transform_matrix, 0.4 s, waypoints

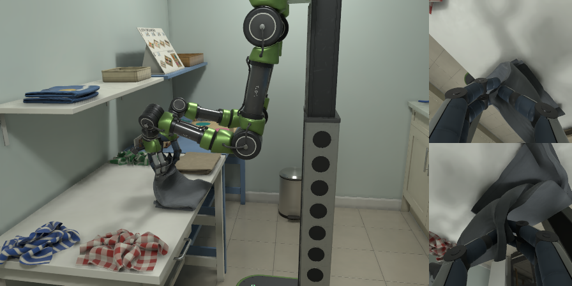R 479 42 952, -17 29 -94, -67 -74 -11, 0, tips 0 -5 141, 12 12 146, -12 11 145. L 481 181 952, -17 -1 -99, 70 -71 -12, 0, tips 0 5 141, 12 -9 145, -12 -5 143. Base. Camera -10 1448 1451, 20 -94 -28, -98 -20 -3
right matrix: 0.725 -0.667 -0.171 0.479 -0.609 -0.737 0.294 0.042 -0.323 -0.109 -0.940 0.952; gripper: 0.000; thumb: 0.000 -0.005 0.141; index: 0.012 0.012 0.146; middle: -0.012 0.011 0.145
left matrix: 0.696 0.697 -0.170 0.481 0.707 -0.707 -0.006 0.181 -0.125 -0.116 -0.985 0.952; gripper: 0.000; thumb: 0.000 0.005 0.141; index: 0.012 -0.009 0.145; middle: -0.012 -0.005 0.143
base: 0.000 0.000 0.000

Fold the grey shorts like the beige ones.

right matrix: 0.728 -0.667 -0.158 0.433 -0.606 -0.734 0.306 0.041 -0.320 -0.127 -0.939 0.975; thumb: 0.000 0.012 0.132; index: 0.012 -0.005 0.137; middle: -0.012 -0.005 0.138
left matrix: 0.704 0.705 -0.089 0.434 0.708 -0.706 0.000 0.180 -0.063 -0.063 -0.996 0.975; thumb: 0.000 -0.010 0.133; index: 0.012 0.008 0.137; middle: -0.012 0.005 0.138
